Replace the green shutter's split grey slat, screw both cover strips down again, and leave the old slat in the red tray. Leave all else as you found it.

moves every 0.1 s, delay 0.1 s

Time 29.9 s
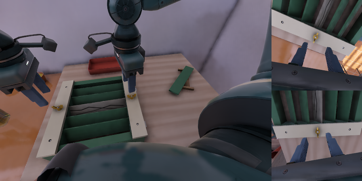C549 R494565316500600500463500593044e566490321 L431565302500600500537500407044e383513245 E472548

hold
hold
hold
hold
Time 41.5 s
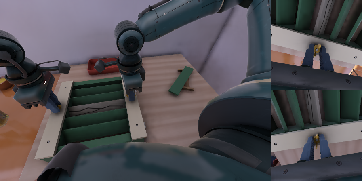C549 R495581316500600500467500594014e565501328 L431581303500600500533500406014e382520247 E472548

R500498501501456500500 L500498501500455500500
R500499500500455500500 L500499500500455500500
R500498501500459500500 L500498500500459500500
R500498501500474500500 L500498500500474500500
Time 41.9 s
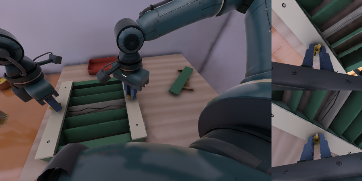C549 R495580316500600499412500547014e567504329 L431580303500600500588500453014e383518247 E472548

R500497501501491500500 L500498500500491500500
Re500502501
hold
hold
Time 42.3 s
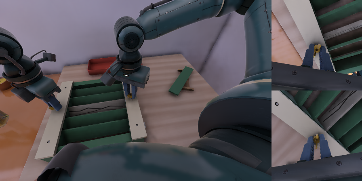C549 R495580316500600500408500540014e567505330 L431580303500600500592500460014e383517247 E472548

L500500500
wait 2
R502497501500503500500 L499497500500501500500
R504494503500508500500 L496494499500503500500
R510495509499521500500 L487495498500509500500
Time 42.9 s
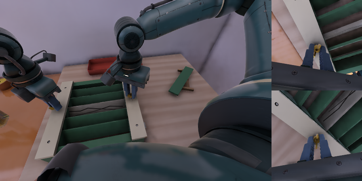C549 R496579317500600500410500543014e568505329 L431579303500600500591500459014e382517246 E472548

R515497515499534500500 L477498496500516500500
R519499519500542500500 L472503495500519500500e489504481
R520501519500544500500e519494489 L473508495500518500500
R519505519500541500500e515495491 L482518496500512500500
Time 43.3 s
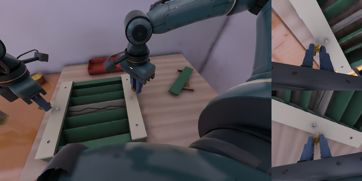C549 R503578323500600500443500582014e577504325 L421579302500600500579500439014e378519239 E472548

R516512516500535500500e511501495 L492529498500505500500
R510527510500523499500e503509503 L498534500500502501500
R504538504500510500500 L500531500
R501538501e489507508 L500524500
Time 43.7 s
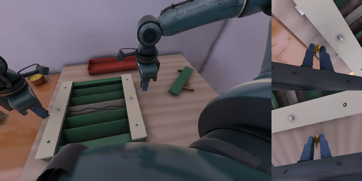C549 R508584329500600500482500598014e579505325 L417589301500600500574500433014e377523239 E472548

R500529500e487499505 L500515500
R500517500 L500509500
R500508500500500500521 L500505500500500499521
R500503500
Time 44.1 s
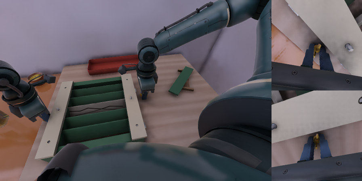C549 R509597329500600500485500599014e575507328 L417597301500600500574500432014e377527240 E472548

hold
hold
hold
hold
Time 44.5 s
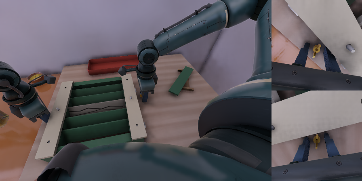C549 R509598329500600500485500599035e575507328 L417597301501600500574499432035e377527239 E472548

R500498500 L500499500
R500488500 L500491500
R500476500 L500481500
R499465498500504500500 L500470500
R496460494500510500534 L501464500500498501500
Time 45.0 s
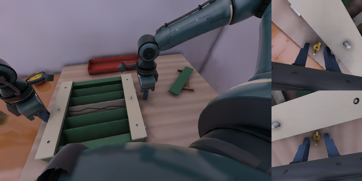C549 R509592329500600500485500599035e576505326 L417593301500600500574500432035e377525239 E472548

R492468487500523500500 L506467501500489501500
R487481481500536500500 L513476502500480500534
R485490478500544500500e481481496 L517484503500472500500e508486509
R484494479499546500500e483490501 L519490504500466500500e509487512
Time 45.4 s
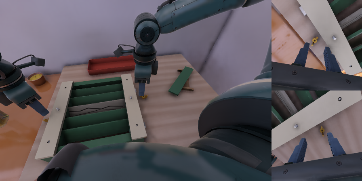C549 R505579324500600500518500598055e575496322 L420580301500600500584500445041e378519239 E472548

R486497484499548501500e486500505 L519496504500463500500e509491512
R487501491500547500500e487502506 L517502503500464499500e508495511
R488504496500546500500e486501505 L514506503500468499500e506497509
R489506498500543501500e489503506 L510508502500474500500
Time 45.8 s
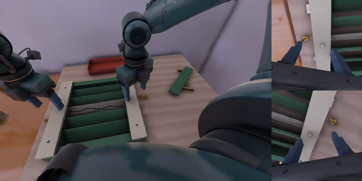C549 R498578317501600500583499556069e566494324 L429578303500600500600500500069e382515245 E472548

R493511499500531501500e491504505 L506511501500485500500
R496514499499517501500e492504504 L502514500500494500500
R498514499 L500513500
R500511500500502500460 L500508500500500500460
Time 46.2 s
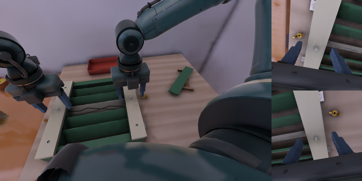C549 R496582316500600500598500521069e563495325 L431582303500600500598500520069e383516247 E472548

R501506500500500500460 L501505500500501500460
R500501500500500500460 L500502500500501500460
R500500500500500500460 L500500500500500500460
R500500500500500500460 L500499500500500500460
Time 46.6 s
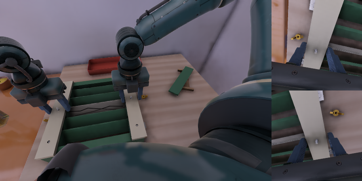C549 R496585316500600500598500519048e562496326 L431585304500600500598500520046e383517247 E472548

R500500500500500500490 L500499500500500500490
R500499500500500500490 L500499500500500500490
R500496500500500500490 L500496500500500500490
R500491500 L500491500
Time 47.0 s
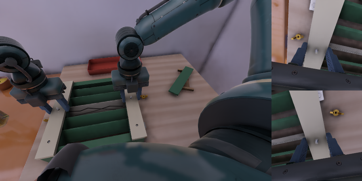C549 R496584316500600500598500519045e562496326 L431585303500600500598500520045e383517247 E472548

R500488500 L500488500
R500487500 L500486500
R500486500 L500485500
R500486500 L500486500
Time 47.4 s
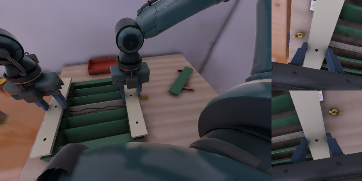C549 R496579316500600500598500519045e564494324 L431579303500600500598500520045e383515246 E472548

R500491500 L500492500
hold
hold
hold
R508501502 L507500498500508500500
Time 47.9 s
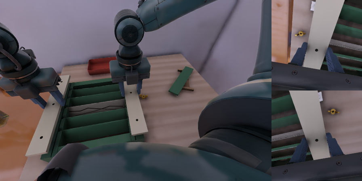C549 R496576316500600500598500519045e565493323 L431576303500600500598500520045e384513246 E472548

R518502504 L514500495500518500500
R529503506 L523500492500528500500
R536504507e540516493 L528500490500535500500
R539504508e544520490 L531500490500539500500
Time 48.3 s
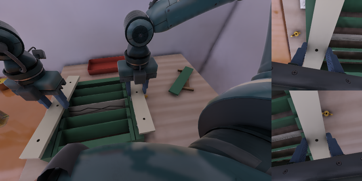C549 R503577318500600500598500520045e573495322 L437576302500600500600500495045e385514248 E472548

R539504508e543522487 L531501490500539500500
R535508506501500499500e537522488 L531501489500539499500
R528513505e528523491 L530501489499539499500
R517521503e514517497 L530500489500540500500
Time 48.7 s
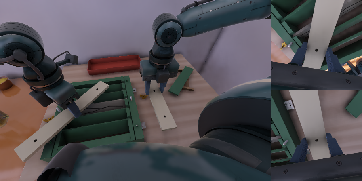C549 R519580321499600500598501520045e592505317 L450577297500600500580500440045e389514254 E472548

R506528502 L530501489500539500500
R501529500 L527504491500534500500e515501516
R500526500 L521509493500527500500e512503513
R500519500 L513515495500516500500
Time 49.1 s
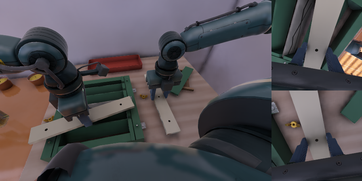C549 R524592321500600500598500520045e593511319 L464578293500600500530500405045e397516263 E472548

R499512500 L505518498500506499500
R499506500 L500513500
R500504500500500500519 L499508500500500500519
L500503500
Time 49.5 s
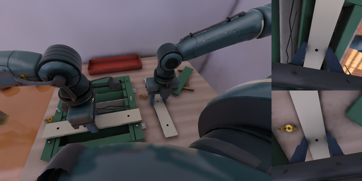C549 R524597321500600500598500520045e592512320 L467584292501600500520500402045e397519264 E472548

hold
hold
hold
hold
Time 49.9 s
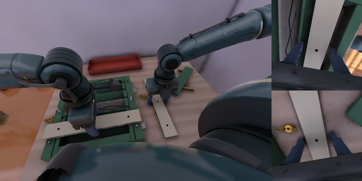C549 R524597322500600500598500520064e592512320 L467585292500600500520500402064e397519265 E472548

R500498500 L500499500
R500491500 L500494500
R500481500 L499488502499500500500
R503471503500502500500 L495487509494500499500
R508467508500505500497 L490490516488500498460
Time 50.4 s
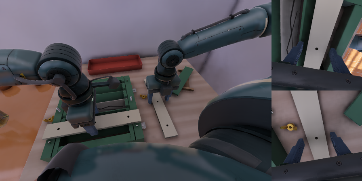C549 R524593322500600500598500519064e593511319 L466582292500600500520500402064e397518264 E472548

R519475519499511500500 L485497523483500497500
R530485530499518500500e528525482 L482501529479500496500
R536492536500522500500 L481504531478500495500
R539493539500523500500 L481504532478500496500
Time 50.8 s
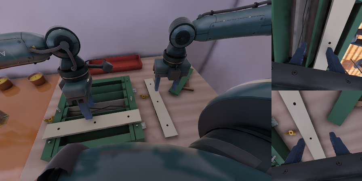C549 R531582329500600500600500503061e603515311 L460580301505597475519475405043e400522268 E472548

R539493539500523499500 L482504528479500497500e532513523
R540494539500524499500 L485506523482500497500e532506518
R540494539501524499500 L491510510490500498500e520501511
R538494537501523499500 L498514498e504499502
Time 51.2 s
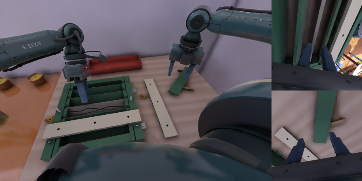C549 R550579348499600499594501465061e612528305 L452583314512583445516444419024e413529277 E472548

R531494531501519499500 L500515491500500500500e496499499
R522496523501513499500 L501515490
R512498513500507499500 L501513491
L501510494500500501476
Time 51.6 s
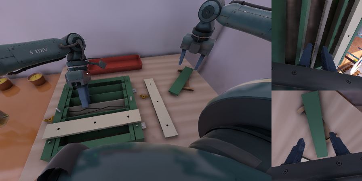C549 R561577359500600500583500444061e612528304 L452588311512582444516442420024e412529276 E472548

L501505497
L501502499500500500500
L500500500
hold
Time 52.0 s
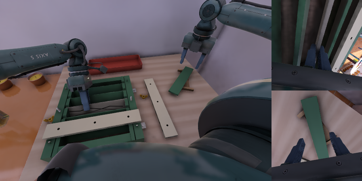C549 R562577360500600500582500442061e612527305 L453591309511582444516443420007e411530276 E472548

hold
L500500501
L499497503
L499492506
L498487510
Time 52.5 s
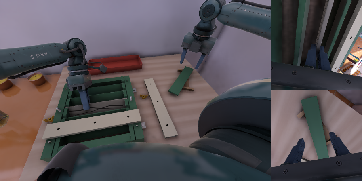C549 R562577360500600500582500442061e612527305 L452590309511582444516442420007e411530276 E472548

L498484512
L497482514
L497480514
L497482513
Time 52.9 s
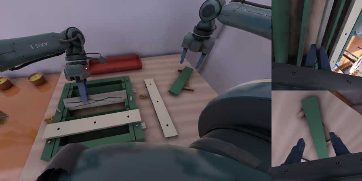C549 R562577360500600500582500442061e612527305 L452583314511582443516442420007e414527277 E472548

L498486510
L499492506
hold
hold
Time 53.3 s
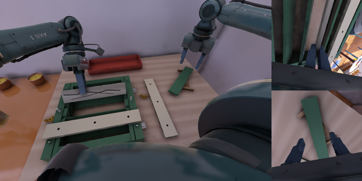C549 R562577360500600500582500442061e612527305 L451578318511582444516443420007e418526279 E472548

hold
hold
R501509502 L501498511506500501500
R503519505 L502496524513500503500
R505529507 L504494537521500504500
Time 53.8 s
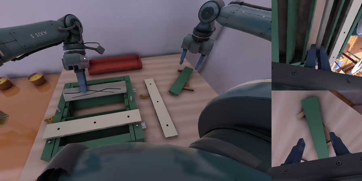C549 R562579361500600500582500442061e612528305 L451577321510585449517448416007e419525279 E472548

R505533508 L505492546526500505500
R504531506 L504491552529500506500
R502524504 L504493554530500506500
R500516501 L505499553530500505500
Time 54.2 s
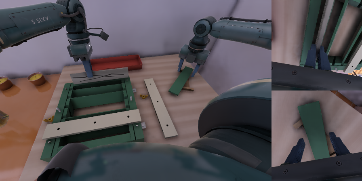C549 R564593364500600499582499442061e611528306 L453574341502599485520485403007e424519280 E472548

R500509500501500500460 L505504553530500505500
R500505500501500500460 L505507553530500506500
R500502500500500500460 L505508553530499506500e509501503
R500500500500500500460 L504509553529499505500
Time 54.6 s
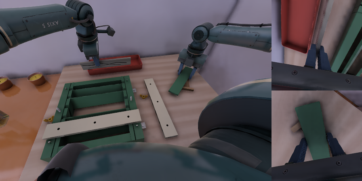C549 R564596364500600500582500442046e611528306 L454575364493596528520529406007e427518280 E472548

R500498500500500500490 L504508551529500505500
R500491500500500500490 L504510546526500505500
R500482500500500500490 L504513539522501504500
R500472500 L502520527514501502500
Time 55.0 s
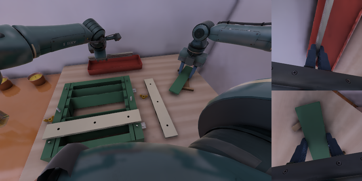C549 R564594364500600500582500442045e611528306 L456579385486577563516564425007e433522283 E472548

R500465500 L500525516
R499468500 L499524509e509527502
R500478499 L499519505
R500488500 L499513502
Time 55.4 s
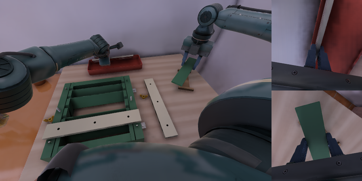C549 R564581364500600500582500442045e611527305 L456589392486571569515570431007e439533285 E472548

R500496500 L500507500500500500521
hold
L500501500
hold
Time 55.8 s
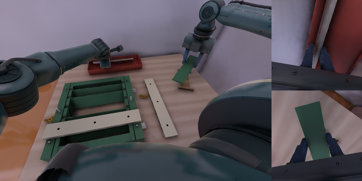C549 R564579364500600500582500442045e611526305 L456592392486571569515570431021e440536285 E472548

hold
hold
R499500500
R496499498500499501500 L501499497
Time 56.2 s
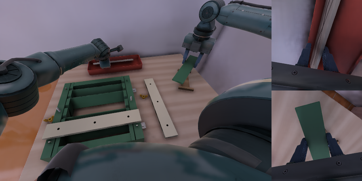C549 R564579364500600500582500442045e611526305 L456592392486571569515570431028e440536285 E472548

R492499496499497503500 L502497492
R486498494499496504500 L501490486
R480497492499495505500 L502481482
R474496489499493507500e499501502 L502470478497499500500
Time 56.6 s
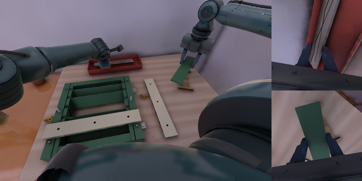C549 R560578362496600499584503446045e611525305 L456588388486571569515571431028e435531284 E472548

R469496486499491509500 L501463473493499498512
R464496484500490511500 L497462468487499496500
R458494483500488512500 L495464464482498493500
R457493482500488512500 L499472466483494486500
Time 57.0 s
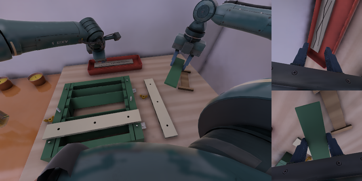C549 R545576356482598497590515458045e610525306 L456573376487580559519560422040e427517280 E472548

R458494482500489512500 L504482471487488479500
R457494482501488512500 L507488474490482474500
R457493482502488512500 L508491477491479473500
R458493482502489513500 L508492478490479473500
